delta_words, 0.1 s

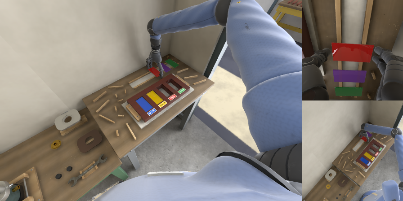R 32 715 838, 0 100 0, -62 0 78, 127, tips 0 -76 176, 15 74 178, -15 74 178. Base. Head -13 53. Camera 743, 0 80 60, 100 0 0

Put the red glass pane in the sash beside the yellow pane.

R right 0 close 17t500507500i500489500m500489500 B500500500 E500499
